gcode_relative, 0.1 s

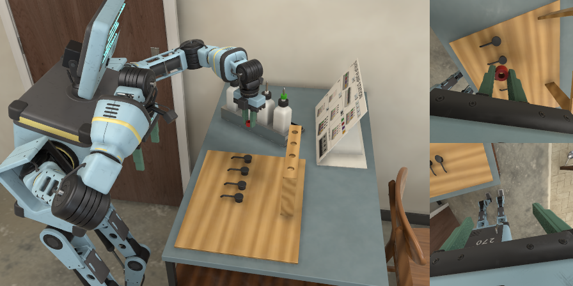R 318 -181 433, 0 0 -100, 0 -100 0, 110. L 510 311 217, 0 -1 -100, 86 -51 1, 23. Base. Camera 724 -1072 1172, -19 78 -60, 98 22 -4

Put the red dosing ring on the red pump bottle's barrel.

T2 G91 G1 X2.4 Y21.0 Z9.0 A0.0 B0.0 C0.0 S18.0
